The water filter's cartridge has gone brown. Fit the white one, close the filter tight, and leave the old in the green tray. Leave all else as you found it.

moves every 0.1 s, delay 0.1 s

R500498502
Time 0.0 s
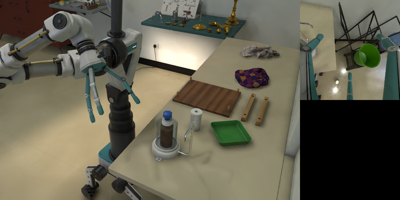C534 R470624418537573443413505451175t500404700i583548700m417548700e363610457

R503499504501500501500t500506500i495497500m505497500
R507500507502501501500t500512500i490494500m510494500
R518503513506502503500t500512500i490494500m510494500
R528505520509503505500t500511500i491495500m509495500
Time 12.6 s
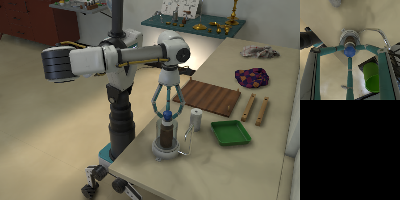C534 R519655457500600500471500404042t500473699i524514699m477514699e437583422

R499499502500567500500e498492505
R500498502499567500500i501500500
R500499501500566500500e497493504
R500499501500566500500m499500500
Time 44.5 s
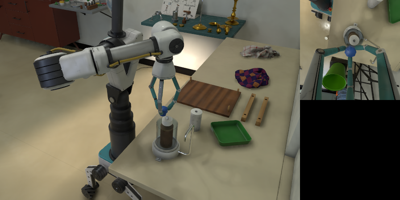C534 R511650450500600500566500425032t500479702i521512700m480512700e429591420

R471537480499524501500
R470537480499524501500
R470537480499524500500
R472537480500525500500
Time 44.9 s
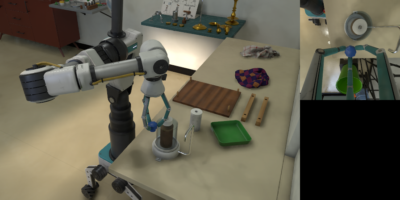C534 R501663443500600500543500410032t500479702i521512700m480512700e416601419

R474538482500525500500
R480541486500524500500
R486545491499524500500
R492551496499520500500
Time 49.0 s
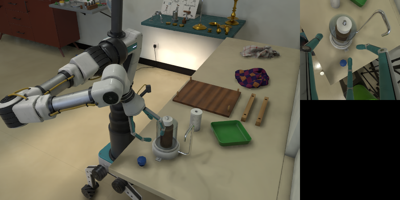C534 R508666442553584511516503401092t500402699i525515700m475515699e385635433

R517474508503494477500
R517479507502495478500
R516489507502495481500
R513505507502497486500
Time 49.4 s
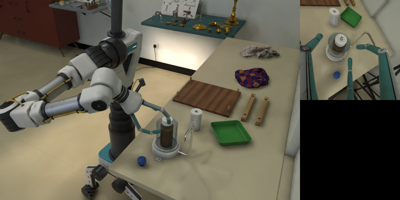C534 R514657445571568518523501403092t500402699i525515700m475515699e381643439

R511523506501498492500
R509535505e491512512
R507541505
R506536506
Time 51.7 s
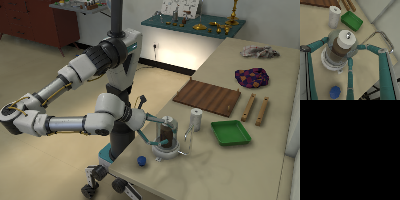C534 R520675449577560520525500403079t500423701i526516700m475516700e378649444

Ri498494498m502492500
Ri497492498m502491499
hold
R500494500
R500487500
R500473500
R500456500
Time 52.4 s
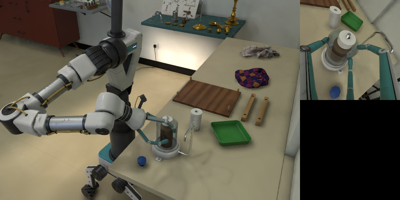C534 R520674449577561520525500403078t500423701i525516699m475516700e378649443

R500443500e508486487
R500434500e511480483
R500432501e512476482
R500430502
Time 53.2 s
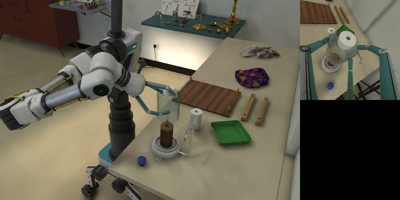C534 R520635448577561520525500403078t500424701i525517699m474517701e387634432

R519469473500507500500
R528486459500508500500
R534499450500509500500
R537505446500509499500
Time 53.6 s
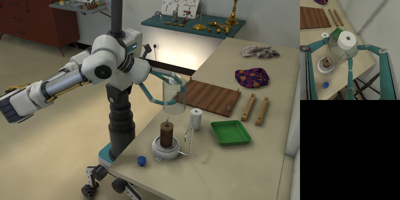C534 R527623438578561515518500402078t500424701i525517699m474517701e394620427

R538507445500509499500
R538506445499509499500
R537506445499509500500e525479489
R537506445499509500500e528478490
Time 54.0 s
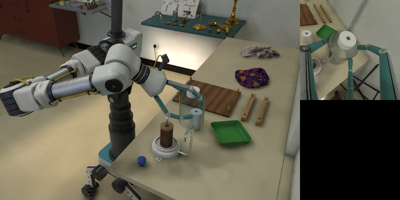C534 R540625418579560507508501400078t500424701i525517699m474517701e401611423

R536510448499509499500e529483490
R534514452499509499500
R528522460499509499500
R521532470500509499500
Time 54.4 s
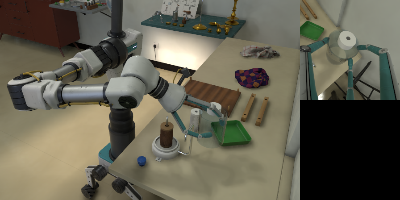C534 R552629400579561499499500400078t500424701i525517699m474517701e411605420

R514544480500509499500
R507554490500509500500
R503562498499509500500
R500566502499509500500
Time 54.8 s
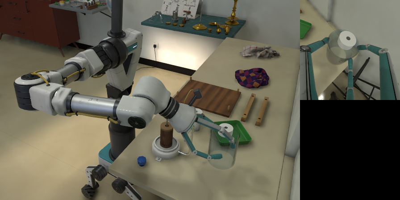C534 R557645392579561491488500401078t500424701i525517699m474517701e413606419

R499568504500509499500
R499568504500508500500e505513496
R499564504500506500500e509510496
R500557504e512504496
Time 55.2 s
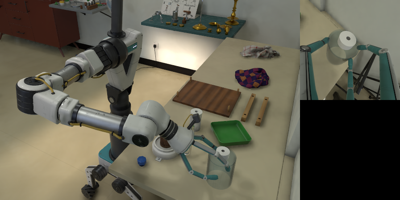C534 R557665392578560484479500402078t500424701i525517699m474517701e414609419

R500543503e512501496
R499527502e508500498
R499513502
R499504503
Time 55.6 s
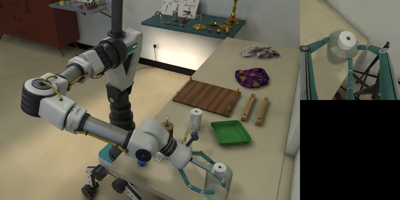C534 R557683392578560481477500403078t500424701i525517699m474517701e418609418

hold
hold
Rt500499502i500496501m501496499
Rt500503503i500494501m501494498
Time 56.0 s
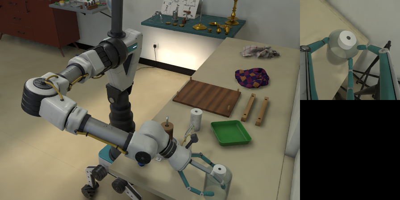C534 R557684392578560481477500403079t500424701i526517699m475517700e418609418

Rt500505503i499492501m501492497
Rt500505503i498491500m501491497
Rt500503503i497491499
Rt500502502i497492498m501492499
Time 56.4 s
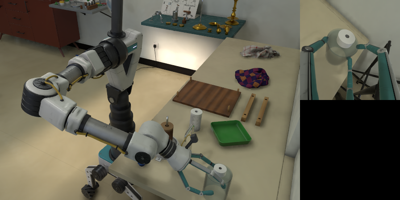C534 R557684392578560482477500403080t500418704i526512701m475512698e418609418

Rt500496501i496495497m502495501
hold
hold
Rt500492496i502508501m501509501
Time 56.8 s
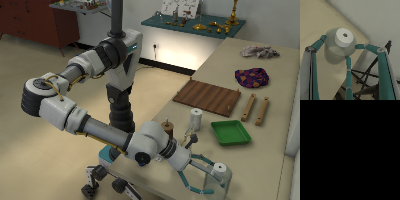C534 R557684392578560482477500403080t500412704i524510698m475509699e418609418

Rt500494497i503512502m500514501
Rt500495497i504512502
Ri501501500m499500499
Ri499495499m499494499
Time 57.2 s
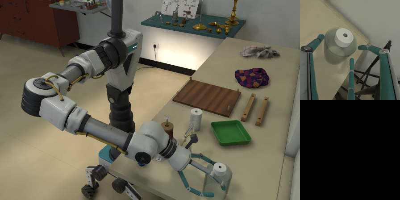C534 R557684392578560482477500403094t500406701i527521700m475521700e418609418

Ri498494500m500493500
Ri499496500
hold
hold
R499495502
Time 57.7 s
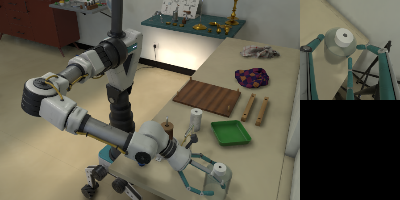C534 R557684392578560482477500403088t500406700i525515700m475515700e418609418

R498490501
R496480500
R493469500
R492456500
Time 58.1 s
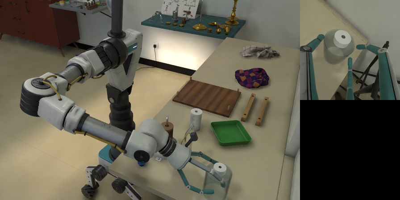C534 R557680391578560482477500403088t500406700i525515700m475515700e417609418

R490447502
R492440503500497500500
R492438504500493500500
R490443512500489500500
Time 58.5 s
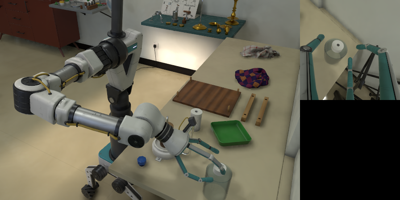C534 R553661391578560484479500402088t500406700i525515700m475515700e409609420

R484452523500487499500
R476465538500485499500
R469476549500485499500
R465482555500484499500
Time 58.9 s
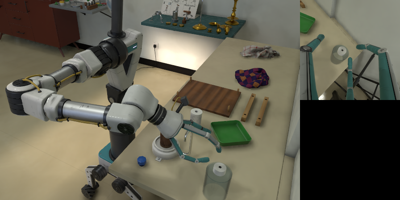C534 R547647402580560496495500400088t500406700i525515700m475515700e402614423

R464485558500484500500
R464486558500484500500
R465486559501484500500
R465486559501484500500e480530514
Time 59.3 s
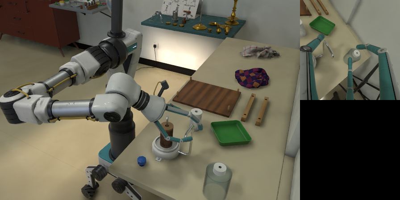C534 R534643422580559510513500401088t500406700i525515700m475515700e392626428

R465487557501484500500e483527514
R468494553500484500500e484525514
R472503546500484500500
R479519536501484500500
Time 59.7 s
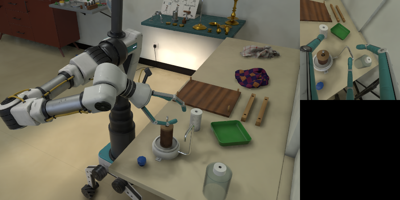C534 R523640440577559524530499405088t500406700i525515700m475515700e387635432

R485532526501484500500
R492546515501485500500
R497553508500487500500
R502555505500492500500e495509507
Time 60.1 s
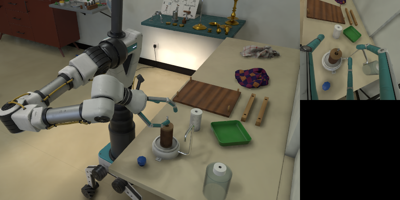C534 R519654448572558538547500411088t500406700i525515700m475515700e384641435

R505553505e493507507
R506548507
R506543507
R504534508
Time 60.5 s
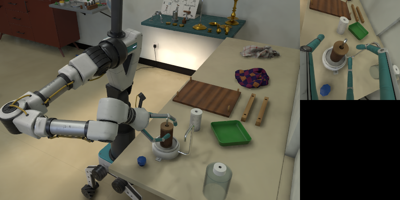C534 R521671449571558540550500413088t500406700i525515700m475515700e383643437

R502525508
R500515507
R499508506
R500503503
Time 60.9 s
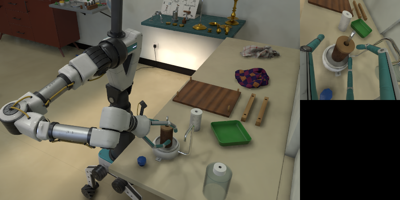C534 R521678451571558540549500413088t500406700i525515700m475515700e382644437

hold
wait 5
R499499501
hold
hold
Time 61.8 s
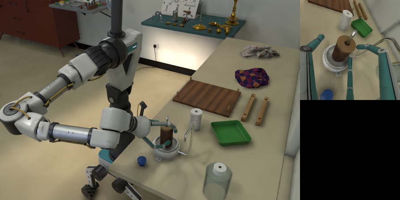C534 R521678451571558540549500413088t500406700i525515700m475515700e382644438

R500499501
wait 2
Rt500496497i492496500m508495500
Rt500502499
Rt500505501i492495500m508495500
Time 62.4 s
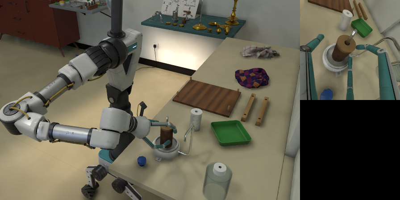C534 R521679451571558540549500413081t500405699i520512700m481511700e382644438

Rt500510503i494496500m505497500
Rt500508502
hold
Rt500504500
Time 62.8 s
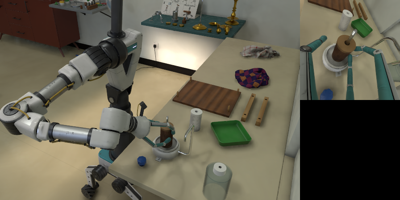C534 R521679451571558540549500413064t500416701i514508700m486508700e382644438

Rt500504500
Rt500504500
Rt500505500
Rt500505500
Rt500505500
Rt500505500
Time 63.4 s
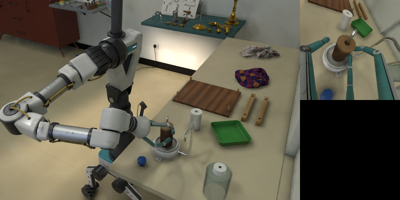C534 R521679451571558540549500413058t500425701i514508700m486508700e382644438

Rt500505500
Rt500509501
Rt500516502
Rt500516501
Rt500516501
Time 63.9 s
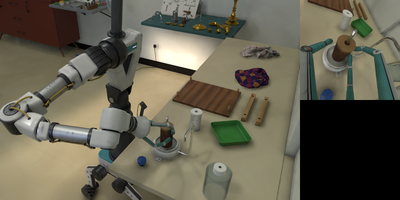C534 R521679451571558540549500413049t500439703i514508700m486508700e382644438

Rt500515500
Rt500515500
R500499501t500515499i499499499m501498499
Rt500515499i499497499m502496498
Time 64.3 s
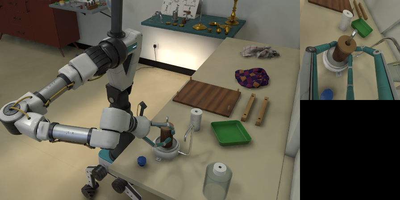C534 R521679451571558540549500413043t500450703i514510700m486510700e382644438

Ri499495498m502494498
Ri499493498m502492498
Ri498491498m502490498
Ri498490498m503488498
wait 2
R500491501
R500482501i499500501m500499500
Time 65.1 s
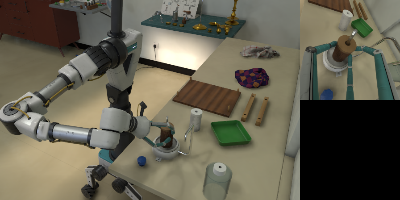C534 R521679451571558540549500413043t500449703i514507699m486508700e382644438

R500465501m501499500
R500451501i498500501e505491494
R501439500i498498500m502496499e506486491
R501433500i498496499m503494498e508483489
